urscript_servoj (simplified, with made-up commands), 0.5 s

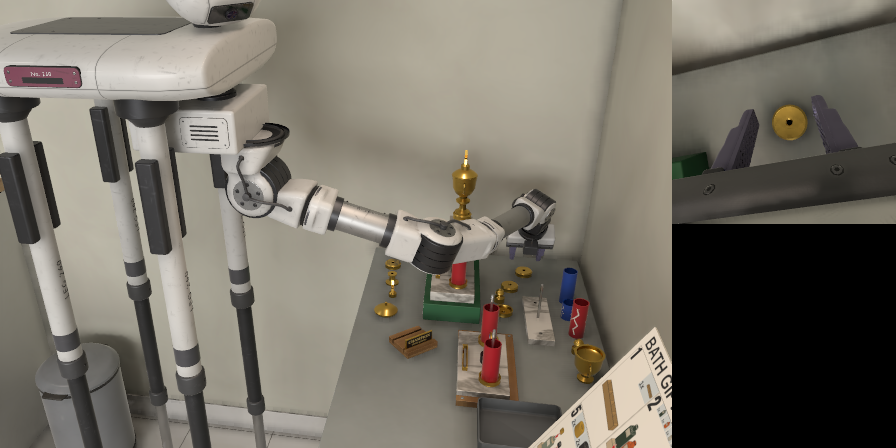R joints 5 71 -84 63 -90 61 -38, 802 411 54, 0 53 -85, 100 1 0, 55. Torso joints 667. Base. Camera 625 -1096 856, -19 88 -44, 98 20 -3
servoj([0.0813, 1.2473, -1.4664, 1.1003, -1.5759, 1.0568, -0.6689])
rq_move(128)
set_torso([0.667])
set_base([0.000, 0.000, 0.0000])

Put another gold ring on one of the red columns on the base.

servoj([0.0835, 1.2262, -1.4754, 1.0872, -1.5834, 1.0359, -0.6868])
set_base([0.000, 0.000, 0.0001])
